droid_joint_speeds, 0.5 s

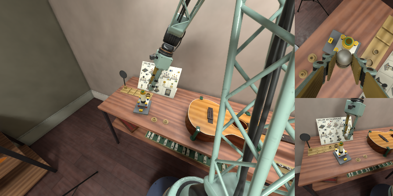R joints -1 21 112 25 50 -107, 677 125 226, -1 33 -94, 100 3 0, 40. Torso joints 17. Base. Head -5 42. Camera 63 203 653, 74 -6 -67, -8 -100 0

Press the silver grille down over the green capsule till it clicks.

[0.06, 0.21, -0.14, 0.42, 0.40, -0.68, 0.82, 0.000, 0.000, 0.000, 0.000, 0.00, 0.00]
